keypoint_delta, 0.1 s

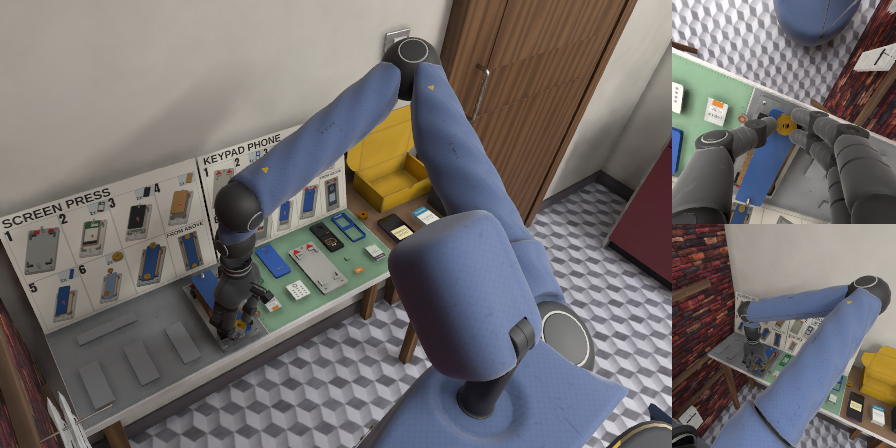R -124 991 711, 0 100 0, -56 0 -83, 16, tips 0 -20 176, 15 18 178, -15 19 178. Base. Camera 1057, 6 69 73, 100 -9 0

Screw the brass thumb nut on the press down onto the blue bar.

R499500500499500480503500517t500512495i500491497m500489496 B500500500
